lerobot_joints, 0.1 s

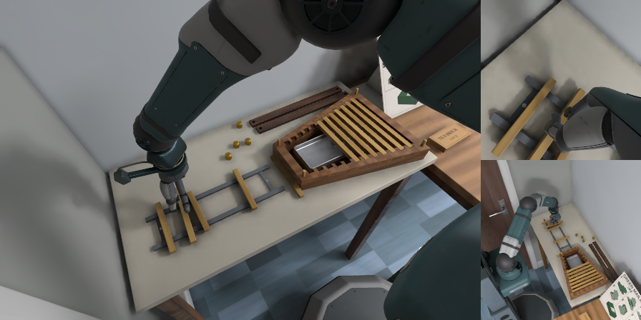R joints -37 57 81 40 46, 489 367 47, -58 11 -81, 80 -12 -59, 0, tips 36 62 106, 20 42 64, 5 41 112. Torso joints 686. Base. Camera 142 357 594, 58 -25 -78, -49 -87 -9
{"j1.pos": -37.0, "j2.pos": 57.2, "j3.pos": 81.0, "j4.pos": 40.3, "j5.pos": 46.2, "grip.pos": 0, "thumb_x.pos": 35.5, "thumb_y.pos": 62.0, "thumb_z.pos": 106.3, "index_x.pos": 20.4, "index_y.pos": 42.1, "index_z.pos": 63.8, "middle_x.pos": 5.0, "middle_y.pos": 41.4, "middle_z.pos": 112.1, "t1.pos": 686.0, "forward.pos": 0.0, "left.pos": 0.0, "turn_left.pos": 0.0}

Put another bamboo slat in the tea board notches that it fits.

{"j1.pos": -36.7, "j2.pos": 57.7, "j3.pos": 82.8, "j4.pos": 36.4, "j5.pos": 47.1, "grip.pos": 0, "thumb_x.pos": 35.1, "thumb_y.pos": 61.7, "thumb_z.pos": 106.0, "index_x.pos": 20.3, "index_y.pos": 41.5, "index_z.pos": 63.6, "middle_x.pos": 5.0, "middle_y.pos": 41.3, "middle_z.pos": 112.0, "t1.pos": 686.0, "forward.pos": 0.0, "left.pos": 0.0, "turn_left.pos": 0.0}
